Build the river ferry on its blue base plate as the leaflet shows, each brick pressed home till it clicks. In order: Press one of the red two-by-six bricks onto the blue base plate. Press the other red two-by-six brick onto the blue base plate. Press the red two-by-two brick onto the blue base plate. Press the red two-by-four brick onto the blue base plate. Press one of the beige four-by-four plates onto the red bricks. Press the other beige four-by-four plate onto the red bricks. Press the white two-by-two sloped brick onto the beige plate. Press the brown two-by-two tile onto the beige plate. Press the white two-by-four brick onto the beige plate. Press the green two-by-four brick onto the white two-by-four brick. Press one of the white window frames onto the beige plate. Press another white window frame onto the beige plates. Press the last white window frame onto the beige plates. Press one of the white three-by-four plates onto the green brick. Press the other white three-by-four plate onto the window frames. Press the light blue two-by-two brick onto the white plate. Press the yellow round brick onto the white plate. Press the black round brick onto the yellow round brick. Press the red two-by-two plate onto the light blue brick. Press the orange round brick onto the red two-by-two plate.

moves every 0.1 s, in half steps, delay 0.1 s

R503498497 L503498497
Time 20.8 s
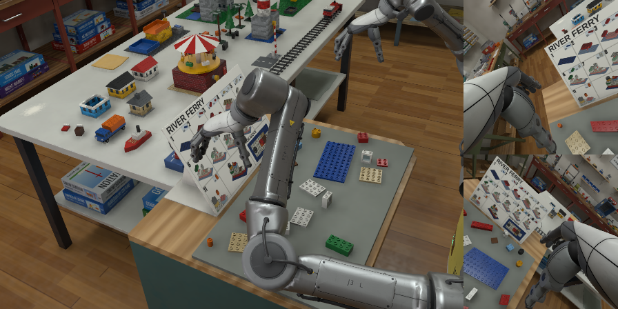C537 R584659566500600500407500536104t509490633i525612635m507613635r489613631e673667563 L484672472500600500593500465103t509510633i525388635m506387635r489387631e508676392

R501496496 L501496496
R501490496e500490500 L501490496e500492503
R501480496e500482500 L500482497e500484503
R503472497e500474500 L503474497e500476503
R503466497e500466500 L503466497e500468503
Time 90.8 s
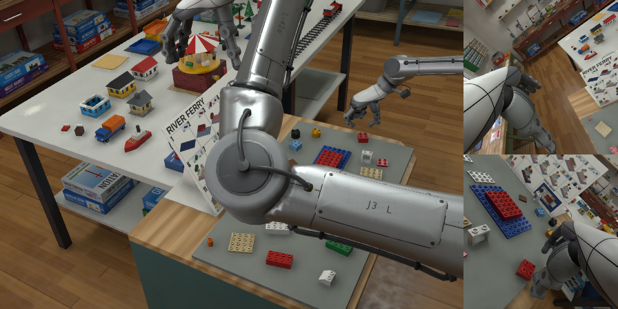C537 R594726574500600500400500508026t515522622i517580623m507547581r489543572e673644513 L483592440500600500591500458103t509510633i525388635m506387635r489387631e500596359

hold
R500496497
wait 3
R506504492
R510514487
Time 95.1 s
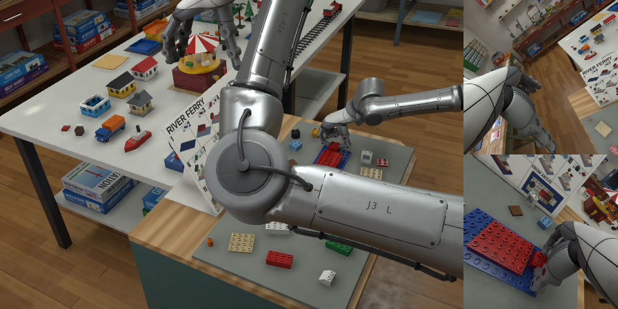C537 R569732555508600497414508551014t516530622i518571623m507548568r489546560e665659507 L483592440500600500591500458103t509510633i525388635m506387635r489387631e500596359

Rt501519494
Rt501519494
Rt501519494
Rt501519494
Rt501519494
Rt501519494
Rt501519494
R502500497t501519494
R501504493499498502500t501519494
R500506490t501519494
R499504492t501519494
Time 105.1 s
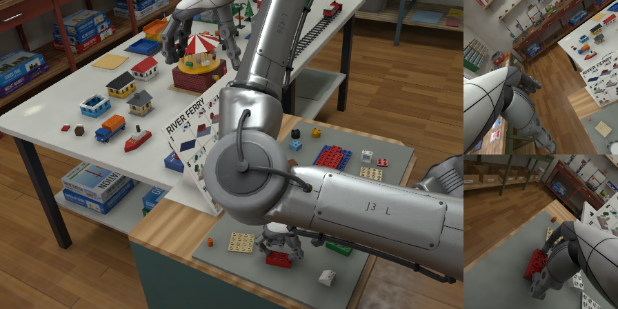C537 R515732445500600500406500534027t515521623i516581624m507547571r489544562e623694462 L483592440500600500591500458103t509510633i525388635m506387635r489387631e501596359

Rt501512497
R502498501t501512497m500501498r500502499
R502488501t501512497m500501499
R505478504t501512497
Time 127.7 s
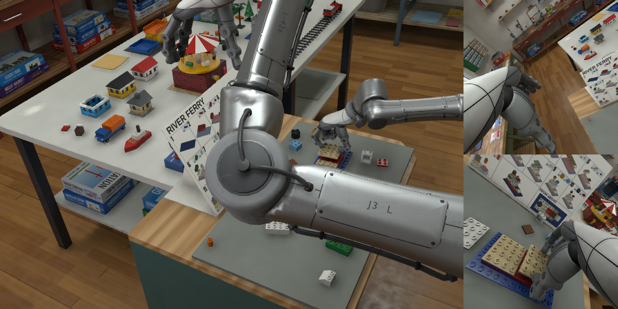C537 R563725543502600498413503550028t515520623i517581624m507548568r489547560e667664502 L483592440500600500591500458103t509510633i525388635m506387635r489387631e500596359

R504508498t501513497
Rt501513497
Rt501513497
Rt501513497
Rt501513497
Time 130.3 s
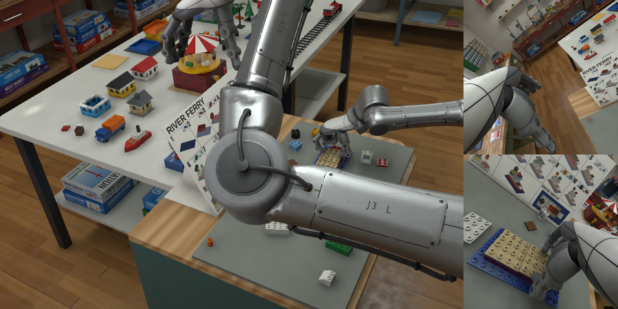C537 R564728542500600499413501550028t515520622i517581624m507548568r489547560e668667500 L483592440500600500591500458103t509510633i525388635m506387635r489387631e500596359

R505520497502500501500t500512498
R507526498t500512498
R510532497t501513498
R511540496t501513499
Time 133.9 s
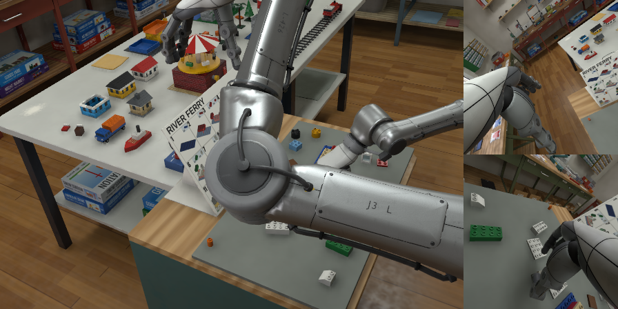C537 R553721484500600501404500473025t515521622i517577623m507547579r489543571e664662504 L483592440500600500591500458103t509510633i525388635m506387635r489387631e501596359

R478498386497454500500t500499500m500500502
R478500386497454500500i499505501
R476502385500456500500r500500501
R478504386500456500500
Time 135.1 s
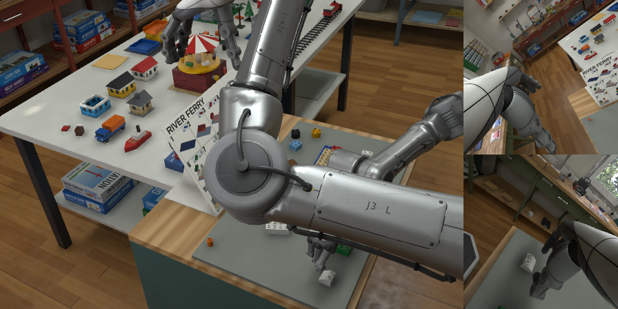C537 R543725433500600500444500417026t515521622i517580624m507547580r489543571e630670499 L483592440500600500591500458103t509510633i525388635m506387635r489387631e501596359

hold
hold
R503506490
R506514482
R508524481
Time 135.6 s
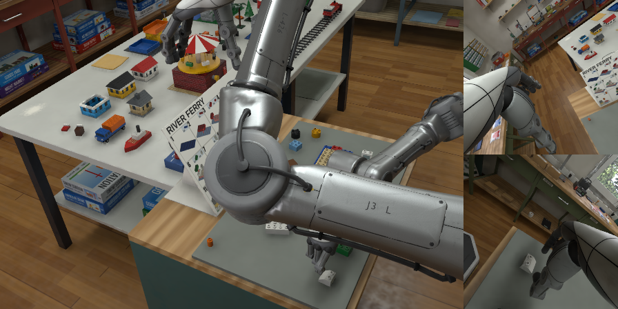C537 R543726432500600500445500417026t515521622i517580624m507547580r489543571e629671499 L483592440500600500591500458103t509510633i525388635m506387635r489387631e501596359

R506530482499498502500
R504532488
R502526494500500500500
R501518498
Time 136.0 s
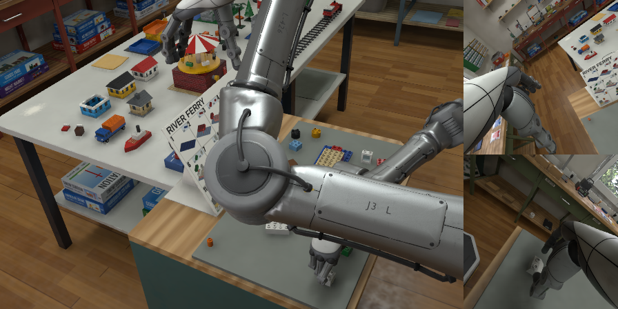C537 R543732429500600499445499416026t515521622i517580624m507547580r489543571e630674496 L483592440500600500591500458103t509510633i525388635m506387635r489387631e501596359

R501512498
R501510498
R501508498t500502500i500498500
Rt501505500i501495500
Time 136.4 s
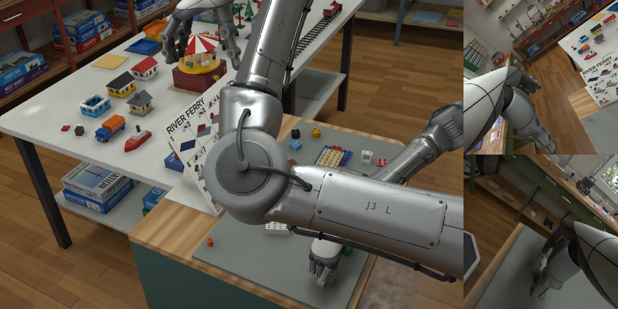C537 R543735429500600500445500416026t515521622i517580624m507547580r489543571e631675495 L483592440500600500591500458103t509510633i525388635m506387635r489387631e501596359

R501502496t501509500i501492500
Rt502510500i501490500
Rt500501500i500498500
R501498498t500505499i501494498m500500498r500500499
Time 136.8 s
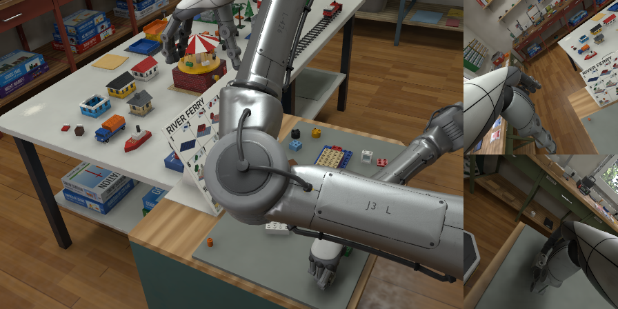C537 R543736429500600500445500417015t516528622i518573624m507547580r489543571e631676494 L483592440500600500591500458103t509510633i525388635m506387635r489387631e501596359

Rt501513496i502487494m500500496r500500497
Rt502520493i504481491
Rt501519494m500500497r500500497
R501496498t501520494i503481492m500500497r500500497
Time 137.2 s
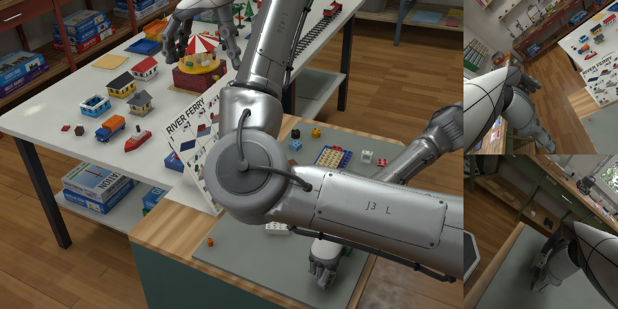C537 R543736429500600500445500417013t516529622i518571623m507547577r489544569e631675494 L483592440500600500591500458103t509510633i525388635m506387635r489387631e501596359

R501488498t501520494m500500497r500500497
R503478502500502500500t502520494m500500497r500500497
R505474517500508500500t502520493m500500497r500501497
R508474535500514500500t502520494m500500497r500501497
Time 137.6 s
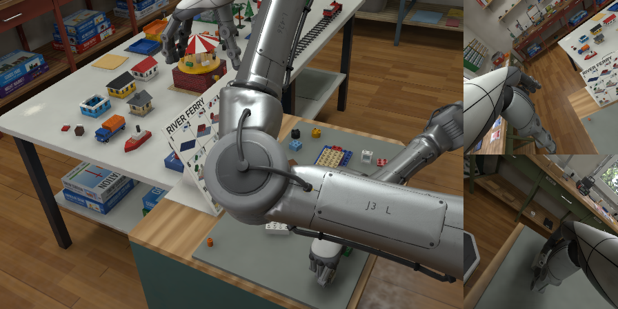C537 R544734430500600500445500417013t516530622i518571623m507547573r489544565e631675495 L483592440500600500591500458103t509510633i525388635m506387635r489387631e501596359

R514474560503520500500t502520494m500500497r500501497
R520476582503528500500t502520494m500500497e555482523
R522478599501534498500t502520493m500501498r500501498
R526480607501538498500t502520493m500501498
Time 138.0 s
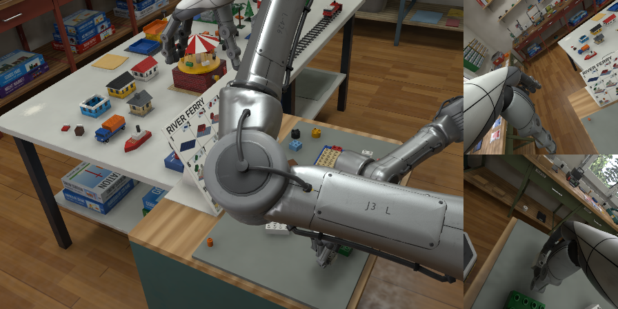C537 R546729442500600501433500426013t516530622i518571623m507547570r489545562e639671500 L483592440500600500591500458103t509510633i525388635m506387635r489387631e501596359

R525482611504540498500t502520493m500501499r500502499
R525484611504540498500t502520494
R525486611502540497500t502520494
R525488611502540497500t502520493
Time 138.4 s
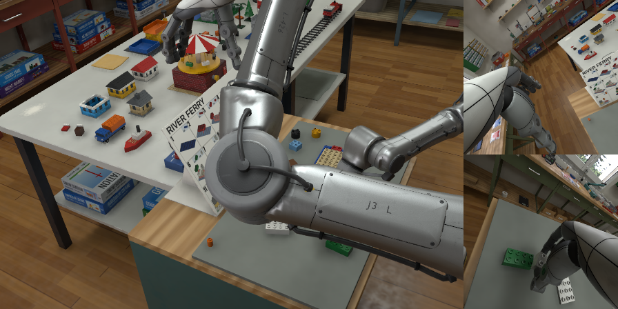C537 R551725465502600501415502447014t516530622i518571623m507548568r489547560e654665504 L483592440500600500591500458103t509510633i525388635m506387635r489387631e501596359

R525490614504540498500t502520493
R525490614503540500500t502520493
R525492614501540498500t502520493
R526494612502540497500t502520493
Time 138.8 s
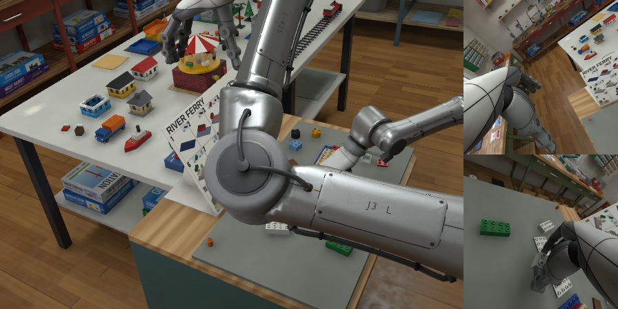C537 R556723489503600501404504473014t516530622i518571623m507548568r489547560e664659507 L483592440500600500591500458103t509510633i525388635m506387635r489387631e501596359

R525494611502540497500t502520493
R523494613504540498500t502520493e515496497
R523496613502540497500t502520493
R525498611502540497500t502520493
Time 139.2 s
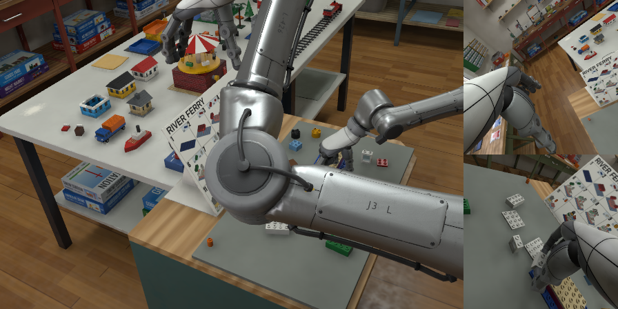C537 R561722513506600500400506502014t516530622i518571623m507548568r489547560e670655508 L483592440500600500591500458103t509510633i525388635m506387635r489387631e500596359

R525500611502540497500t501520493
R525502611502540497500t501520493
R522506601501536498500t501520493
R519508586501532498500t501520493
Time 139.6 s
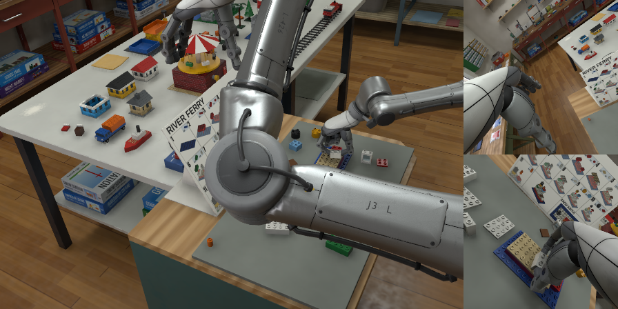C537 R566723537508600498405508531014t516530622i518571623m507548568r489547560e670654508 L483592440500600500591500458103t509510633i525388635m506387635r489387631e500596359

R513510561501524498500t501520493
R509512540504516498500t501520493
R505514519504508498500t501520493
R502512507t501520493
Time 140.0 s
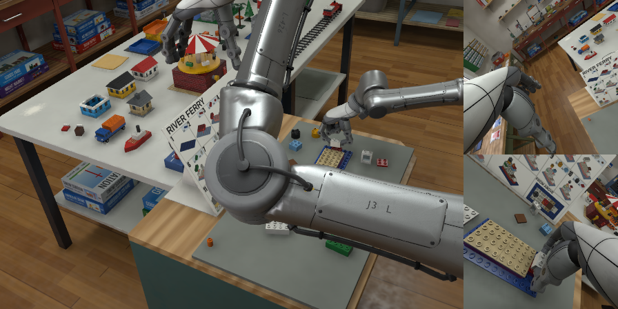C537 R569725552508600497412509547014t516530622i518571623m507548568r489547560e668655508 L483592440500600500591500458103t509510633i525388635m506387635r489387631e500596359

R501508498t501520493
Rt501520493
Rt501520493
Rt501520493
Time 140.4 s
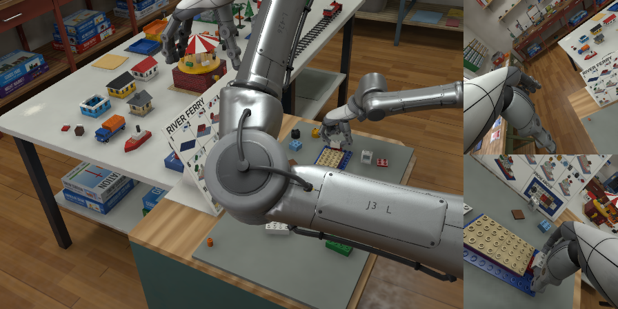C537 R569727553509600498413509548014t516530622i518571623m507548568r489547560e667657507 L483592440500600500591500458103t509510633i525388635m506387635r489387631e500596359

Rt501520493
R499500494499500502500t501520493
R498504493498500503500t501520493
R498506493t501520493
R498504493t501520493
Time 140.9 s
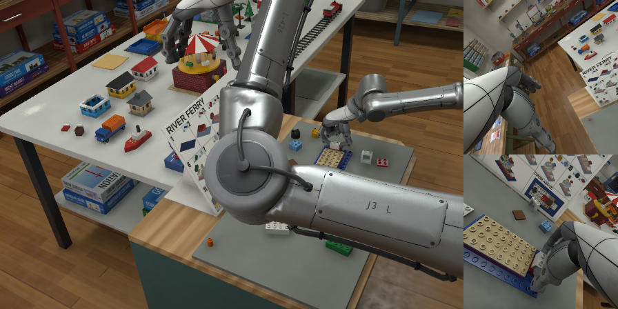C537 R569728553507600496413508548014t516530622i518571623m507548568r489547560e667657507 L483592440500600500591500458103t509510633i525388635m506387635r489387631e500596359

R499502494t501520493
R502502494t501520493
R505502494500498503500t501520493
R508500493502498504500t501520493
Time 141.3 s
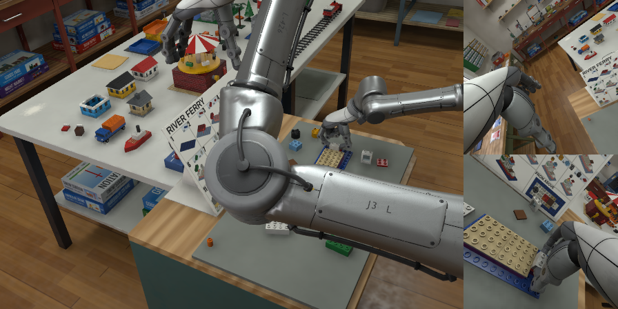C537 R569729552507600496413508548014t516530622i518572623m507548568r489547560e666658507 L483592440500600500591500458103t509510633i525388635m506387635r489387631e500596359

R507502495505500507500t501520493
R504504495505500509500t501520493
R502508497504500508500t501520493
R504512498503500505500t501520493
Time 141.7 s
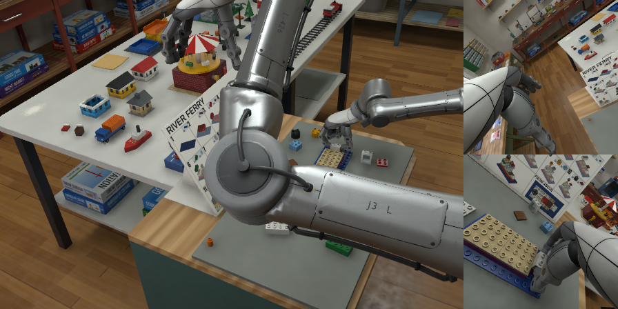C537 R569730552502600499412502548014t516530622i518572623m507548568r489547560e669659505 L483592440500600500591500458103t509510633i525388635m506387635r489387631e500596359

R504516498t501520494
R506520499t501520494
Rt501520494
Rt501520494
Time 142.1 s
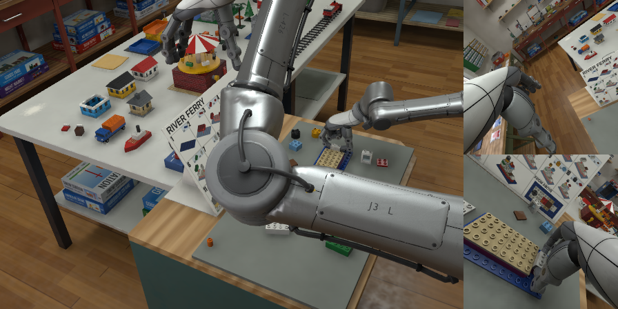C537 R569731552500600501412500548014t516530621i518571622m507548568r489547560e670661504 L483592440500600500591500458103t509510633i525388635m506387635r489387631e501596359

Rt501520494
Rt501520494
Rt501515496i503485495
R504510498t500505499i501495499
R502504497500500500500t500499500i500500501
R502500497i499501500
R501496496t500499500
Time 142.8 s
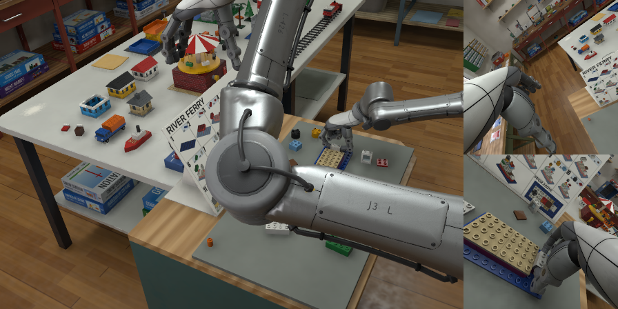C537 R569731552500600501412500548016t516528621i518573623m507548568r489547560e670661504 L483592440500600500591500458103t509510633i525388635m506387635r489387631e501596359

Rt500499500i500500499
Rt500497500i500502500
Ri500503500
hold
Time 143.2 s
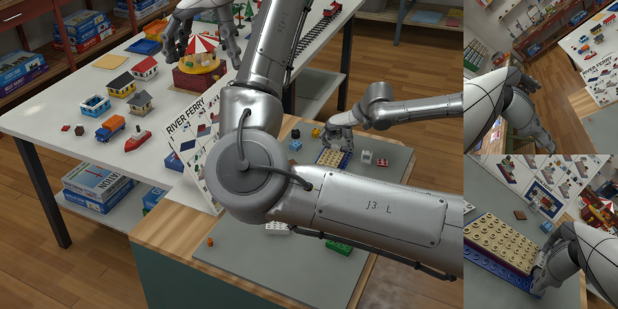C537 R569731552500600501412500548019t516526621i518575623m507548568r489547560e670661503 L483592440500600500591500458103t509510633i525388635m506387635r489387631e500596359

R501494498m500499504r500499503
R501486498t500499501m500499507r500497506
R500474497i500501500m500498508r500497507
R495462496500496500500m500500507r500498507
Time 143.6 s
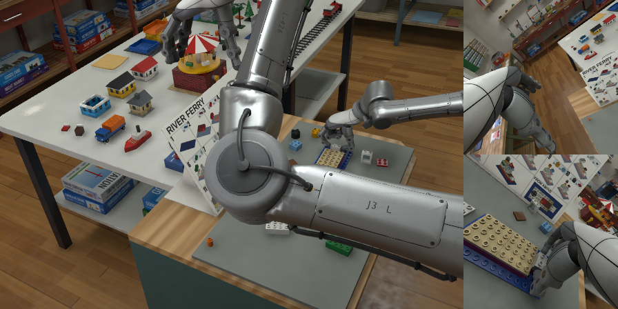C537 R569729552500600501412500548021t515525621i518576623m507547573r489545565e670661504 L483592440500600500591500458103t509510633i525388635m506387635r489387631e500596359

R487456494500488500500t500498501i500502501m500500505
R463462492500474500500r500500503
R440472489499460502500i499501500m500500502
R426484487499448502500r500500501
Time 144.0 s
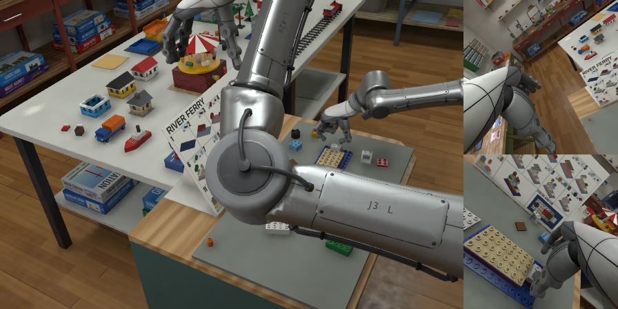C537 R564722551500600501407500536023t515523622i517578624m507547579r489544570e669655508 L483592440500600500591500458103t509510633i525388635m506387635r489387631e500596359

R420490485500444500500
R417494486500442500500
R418498484500442500500
R423502485499446502500
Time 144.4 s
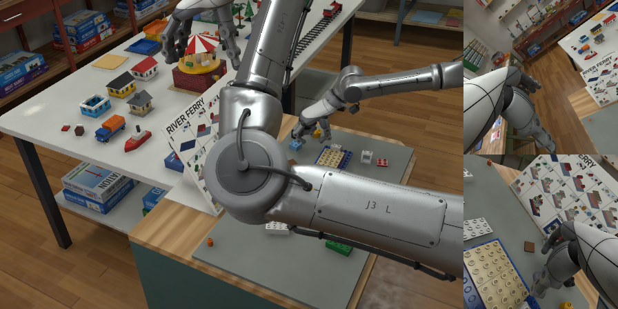C537 R547721549500600501400500496024t515523622i517578623m507547580r489543571e653648515 L483592440500600500591500458103t509510633i525388635m506387635r489387631e500596359

R433506485499452502500
R450508486500462500500
R466508491500474500500
R482510494500486500500
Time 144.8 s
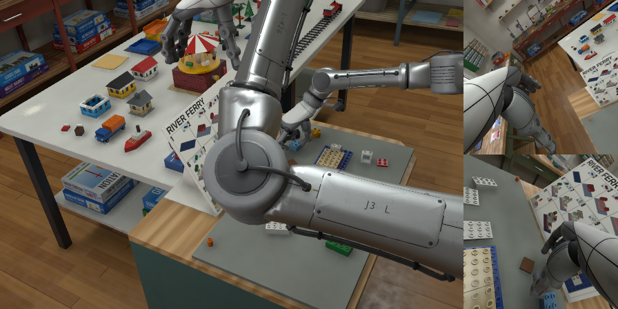C537 R534723546499600500406499465024t515523622i517578623m507547580r489543571e632649515 L483592440500600500591500458103t509510633i525388635m506387635r489387631e500596359

R491510495500492500500
R497506495
hold
hold
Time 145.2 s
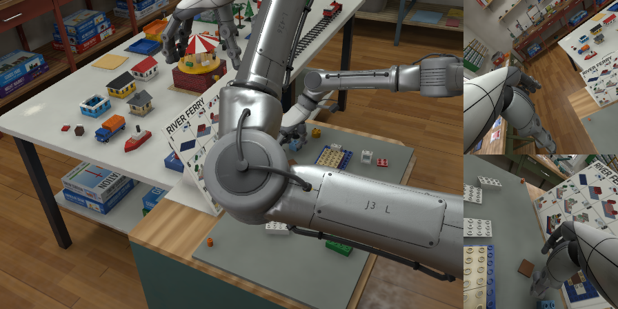C537 R532725546499600499408499460024t515523622i517578623m507547580r489543571e625650513 L483592440500600500591500458103t509510633i525388635m506387635r489387631e500596359

hold
hold
hold
R504496498
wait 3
R503508492
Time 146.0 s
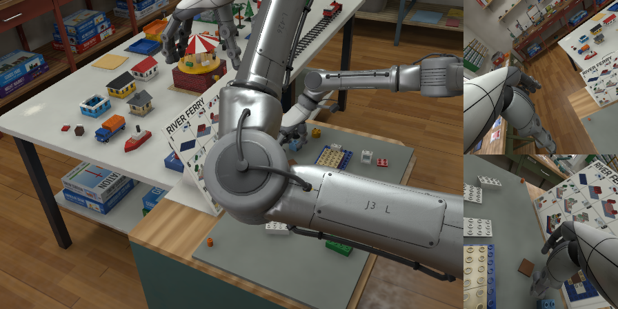C537 R532725546499600499408499460024t515523622i517578623m507547580r489543571e625650513 L483592440500600500591500458103t509510633i525388635m506387635r489387631e500596359

R504518488
R506528487501498498500
R504532488
R503530490
